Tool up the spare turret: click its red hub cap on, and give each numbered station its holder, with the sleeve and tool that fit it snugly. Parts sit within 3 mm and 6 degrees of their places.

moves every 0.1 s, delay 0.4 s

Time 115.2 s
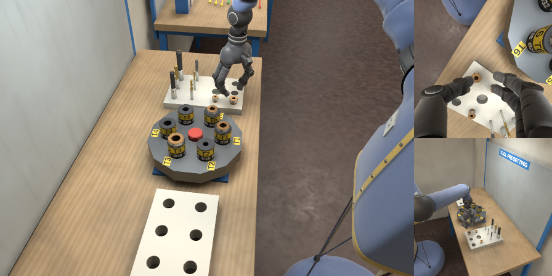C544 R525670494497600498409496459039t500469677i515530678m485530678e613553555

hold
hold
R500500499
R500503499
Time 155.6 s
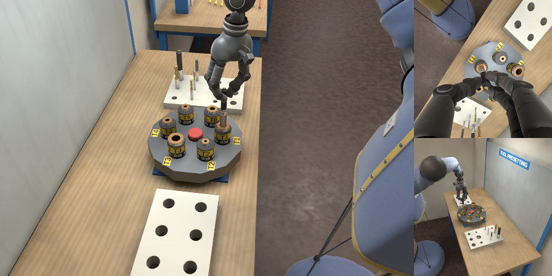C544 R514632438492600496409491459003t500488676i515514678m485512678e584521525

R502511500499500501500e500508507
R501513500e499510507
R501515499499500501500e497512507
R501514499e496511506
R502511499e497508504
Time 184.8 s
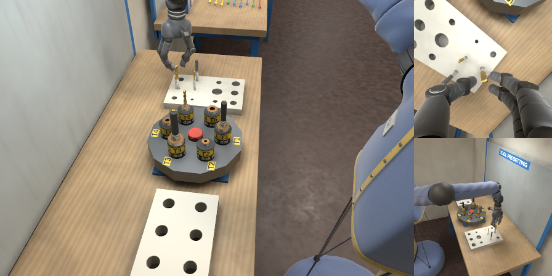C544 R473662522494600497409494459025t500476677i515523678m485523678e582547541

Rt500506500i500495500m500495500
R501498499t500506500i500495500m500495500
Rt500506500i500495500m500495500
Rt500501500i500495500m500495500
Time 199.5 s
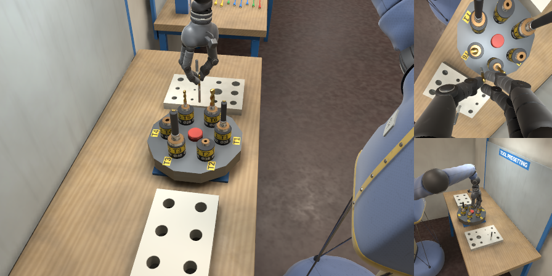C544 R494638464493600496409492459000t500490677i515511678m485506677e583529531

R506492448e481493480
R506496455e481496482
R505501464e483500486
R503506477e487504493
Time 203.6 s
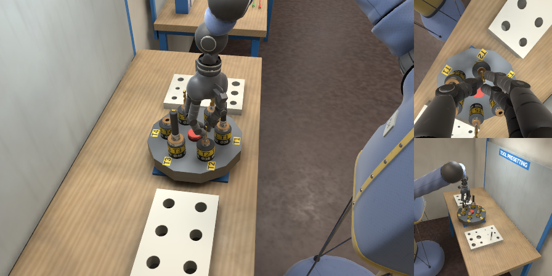C544 R499651422493600494409491459000t500489677i515512679m485506677e559532515

Rt500495500i500503499
Rm500505501
hold
hold
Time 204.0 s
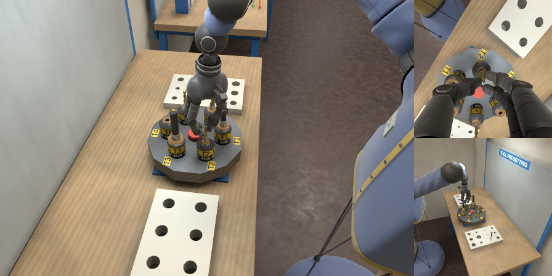C544 R499651422493600494409492459007t500484677i515516679m485512677e559532515

Rm500501500
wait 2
R501488498t500498500i500502500m500503500
R501477499t500496500i500504500m500505500
R500468504i500504500e516484502
R500466511e520484504
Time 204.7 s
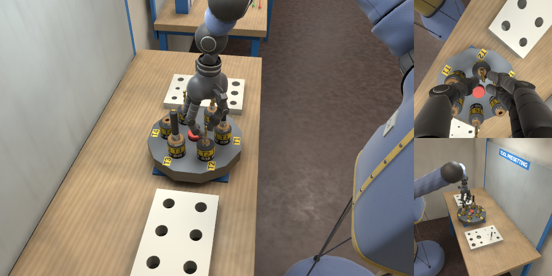C544 R499651422493600494409491459013t500481677i515517678m485517678e559532515

R498469525e526489513
R497476539e529497520
R497486550501500499500e530503525
R496493554e528507525
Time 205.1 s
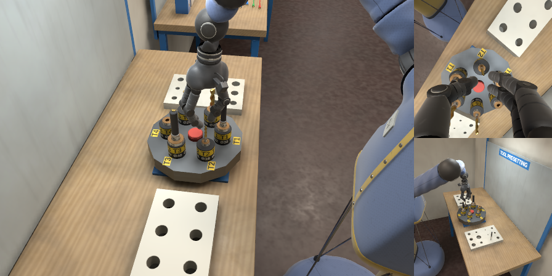C544 R499638426493600494409491459022t500477677i515521678m485521678e565526515

R496499555e526510525
R496503556e525511524
R496505555e524512522
R497506555502500500500e521513520
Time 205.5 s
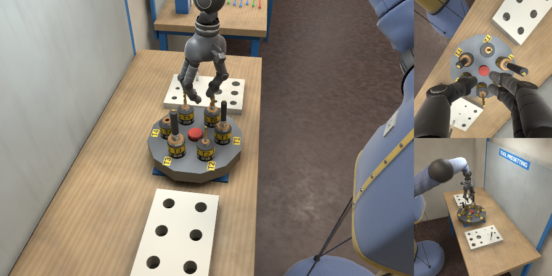C544 R497633444494600494409492459022t500477677i515521678m485522678e578526525

R497508555e519513518
R496509555502501500500e517514517
R496510555e516514515
R496511555502500500500e515514514
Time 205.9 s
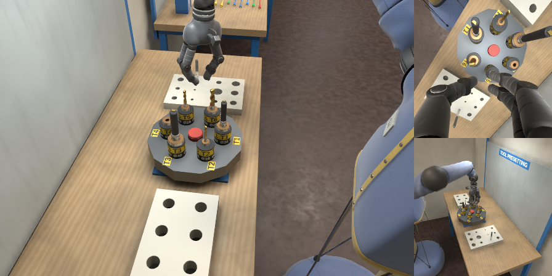C544 R496635468494600494409492459022t500477677i515521678m485522678e588531535

R496511555e513514513
R496511554502500500500e511513512
R496512554e509514511
R496514553e508514510
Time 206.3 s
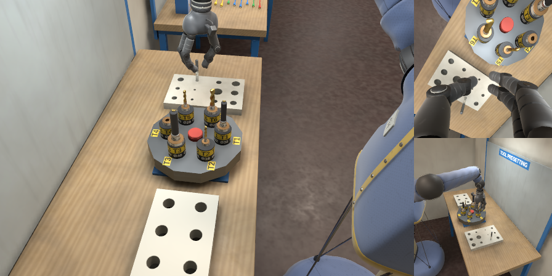C544 R494640492495600495409493459022t500477677i515521678m485522678e596536541

R496515552e506514509
R497516549e503513507
R497517542
R497517533502500501500
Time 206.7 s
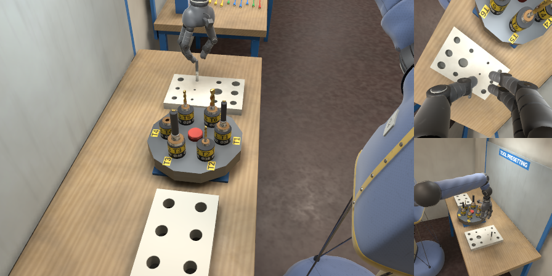C544 R492646516495600495409493459022t500477677i515521678m485522678e600541546

R498516520
R500514508
R500508501
R500502499
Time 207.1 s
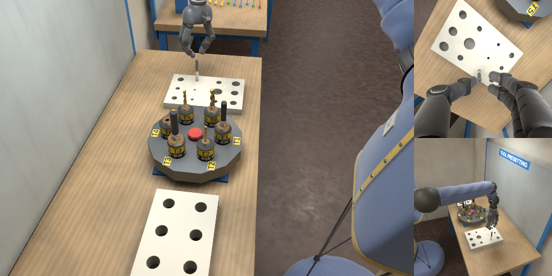C544 R491654534495600496409493459022t500477677i515521678m485522678e602546549

hold
hold
R501502499
R500506499
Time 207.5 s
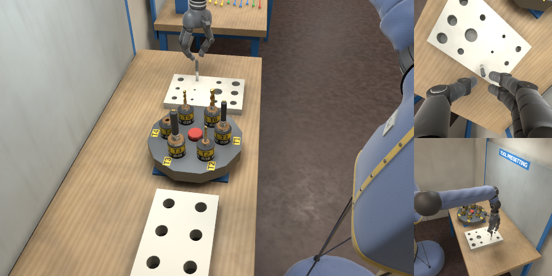C544 R491658537494600497409494459022t500477677i515521678m485522678e601549549

R500510499
R500511499
R501512499e495505501
R501511498t500505500i500496500m500496500
R501508498t500506500i500495500m500495500
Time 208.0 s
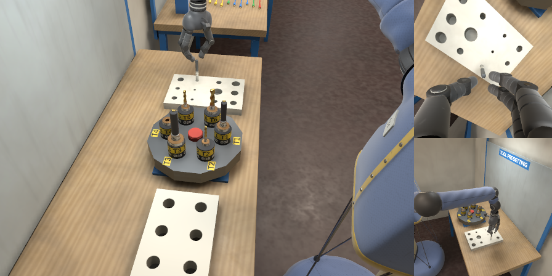C544 R490661537494600497409494459022t500477677i515521678m485522678e601550550

R501505498t500506500
R501502499t500506500i500495500m500495500
Rt500506500i500495500m500495500
Rt500506500i500495500m500495500
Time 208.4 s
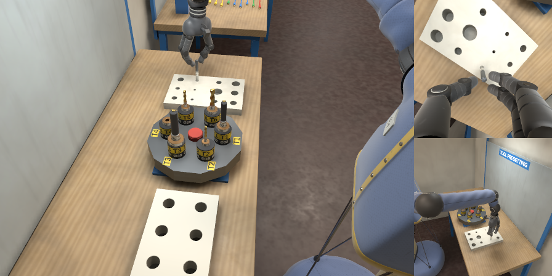C544 R490666537494600497409494459016t500481677i515519678m485519678e600552550

Rt500501500i500499500m500495500
Ri500500499m500495500
Ri500500499m500495500
Rt500504498i500497499m500500499
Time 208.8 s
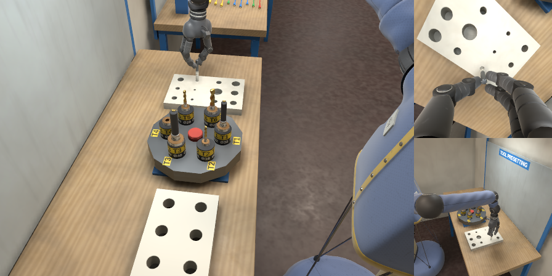C544 R490667537494600497409494459005t500487677i515515679m485513678e600552551

Rt500506498i500495499m500500499
Rt500505498i500496499
Ri500496499
Rt500503499i500495499
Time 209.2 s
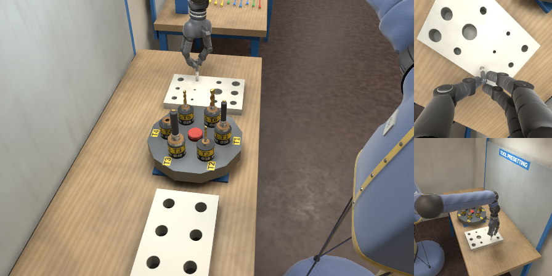C544 R490667537494600497409494459001t500489677i515515679m485509677e600552551

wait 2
R501488499
R500478498
R499472494
R499471489i500495498
R496472478t500504499m500499500e493486491
R493475466i500494498e487485488
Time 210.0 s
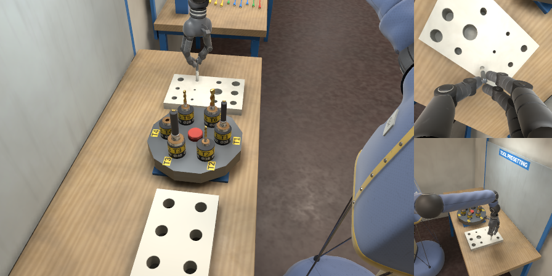C544 R490663537494600497409493459001t500488677i515515679m485509677e601551550

R490477456t500505498i500494497m500498499e483487487
R490478452i500493497e482489488
R490480449499500500500e481489487
R489482449e480490487
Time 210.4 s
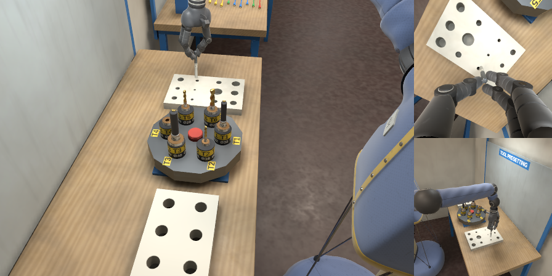C544 R489653529494600497409493459000t500489677i515515679m485509677e599545547

R489483448e479491486
R489483448499500500500e479491485
R490484448498500500500e479492484
R489484448e479492484
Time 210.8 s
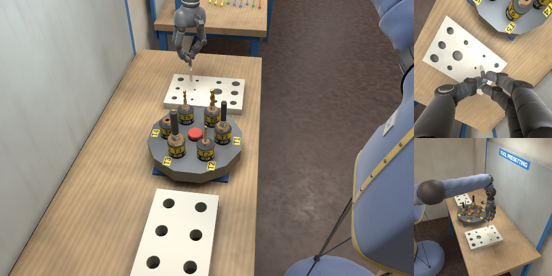C544 R484645509494600497409493459000t500489677i515515679m485507676e592539541

R489485449499500501500e478492483
R489486448499500501500e477492481
R490486447e477493480
R490487448e476494479
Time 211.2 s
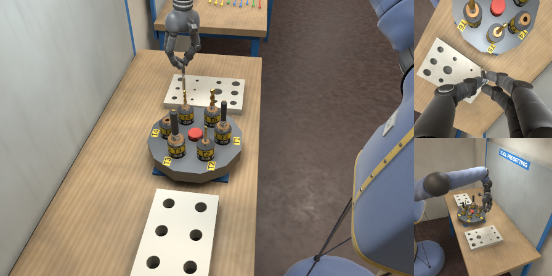C544 R479638487494600496409493459000t500489677i515515679m485507676e582534534

R489488450e476495479
R490490454498500500500e478496480
R492492460e482497483
R494495468
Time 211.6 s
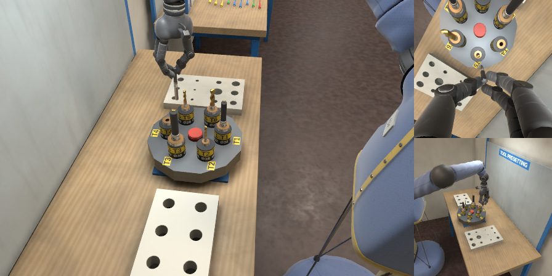C544 R474633466493600496409492459000t500489677i515515679m485507676e572530524

R497501478
R498505488
R500505495
R500502497
